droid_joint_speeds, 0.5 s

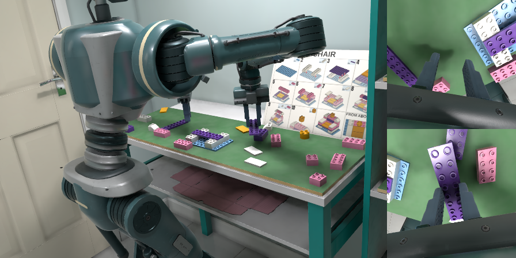R joints 94 43 -110 112 -94 73 32, 410 -167 95, 0 0 -100, 60 -80 0, 24. L joints 100 33 -119 115 -93 65 32, 382 117 85, 1 0 -100, -75 -66 -1, 38. Torso joints 407. Base. Camera -535 -880 531, 64 68 -35, 69 -71 -12

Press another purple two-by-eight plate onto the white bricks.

[-0.05, -0.65, 0.09, -0.18, 0.04, 0.03, -0.74, 1.00, 0.00, 0.50, -0.17, -0.12, -0.03, -0.08, 0.60, 0.66, -0.002, 0.000, 0.000, 0.000]
